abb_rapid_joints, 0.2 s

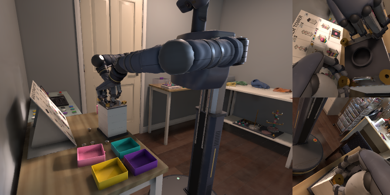R joints 71 56 -76 100 116 -86 -85, 428 -218 195, 0 0 -100, -58 81 0, 19, tips 14 29 124, 23 64 125, 6 63 125, -10 40 61, -21 39 55. L joints 86 18 -97 101 63 -52 37, 492 -85 194, 0 1 -100, -58 82 1, 18, tips 16 -31 123, 24 -64 125, 6 -63 124, -10 -40 60, -21 -40 54. Torso joints 757. Base. Camera 649 680 437, -41 -87 -26, -91 42 3
T_ROB_R: MoveAbsJ [70.8,56.3,-76.3,100.1,115.8,-85.6,-84.7], vmax, fine, tool0;
T_ROB_R: g_MoveTo 19.2;
T_ROB_R: Set_thumb [14.1,29.4,123.8];
T_ROB_R: Set_index [23.3,64.1,125.1];
T_ROB_R: Set_middle [6.3,63.1,124.9];
T_ROB_R: Set_ring [-9.9,40.0,60.8];
T_ROB_R: Set_little [-21.2,39.4,54.9];
T_ROB_L: MoveAbsJ [85.6,18.1,-96.8,101.0,62.7,-52.2,37.2], vmax, fine, tool0;
T_ROB_L: g_MoveTo 17.9;
T_ROB_L: Set_thumb [16.0,-30.7,123.5];
T_ROB_L: Set_index [24.0,-63.8,125.1];
T_ROB_L: Set_middle [6.4,-63.4,124.3];
T_ROB_L: Set_ring [-9.6,-40.0,59.7];
T_ROB_L: Set_little [-21.1,-39.8,53.9];
Set_torso [757.4];
Set_base [0.0,0.0,0.0];

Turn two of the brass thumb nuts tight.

T_ROB_R: MoveAbsJ [68.3,62.5,-74.8,105.9,114.0,-73.6,-69.5], vmax, fine, tool0;
T_ROB_R: g_MoveTo 3.6;
T_ROB_R: Set_thumb [16.1,37.4,121.8];
T_ROB_R: Set_index [23.3,61.1,124.1];
T_ROB_R: Set_middle [6.3,59.1,122.9];
T_ROB_R: Set_ring [-9.9,41.0,57.8];
T_ROB_R: Set_little [-20.2,40.4,52.9];
T_ROB_L: MoveAbsJ [85.3,18.9,-96.0,95.1,82.4,-46.3,4.2], vmax, fine, tool0;
T_ROB_L: g_MoveTo 2.9;
T_ROB_L: Set_thumb [15.0,-39.7,121.5];
T_ROB_L: Set_index [23.3,-59.2,123.9];
T_ROB_L: Set_middle [6.3,-60.7,123.2];
T_ROB_L: Set_ring [-9.7,-41.0,57.5];
T_ROB_L: Set_little [-21.0,-40.6,52.7];
